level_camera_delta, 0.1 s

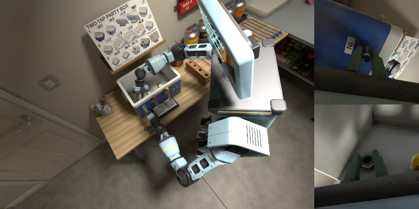R -274 919 522, -14 74 -65, 70 54 47, 26. L -242 920 466, -58 2 82, -10 -99 -5, 20. Base. Camera 1079, -14 87 46, 99 16 0

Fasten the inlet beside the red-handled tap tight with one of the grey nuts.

R499502499500500500474 L503501502469503544480 B500500500
